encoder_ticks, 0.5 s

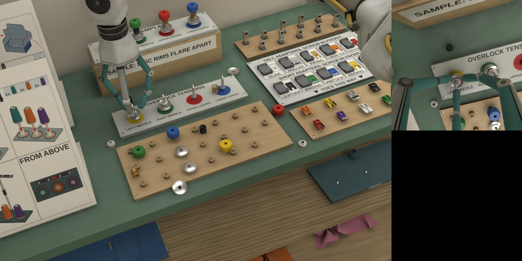R joints 33 91 -42 66 -85 79 12, 393 -711 33, 0 0 -100, -80 60 0, 25, tips 0 -19 199, 17 9 200, -17 9 199. Torso joints 349. Base. Camera 368 112 732, -10 -71 -70, -97 22 -9
2421,3086,1567,2803,1085,2951,2187,25,0,-19,199,17,9,200,-17,9,199,349,0,0,2048

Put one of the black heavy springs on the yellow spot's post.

2493,3020,1635,2655,983,3049,2046,25,0,-19,200,17,9,200,-17,9,199,349,0,0,2048
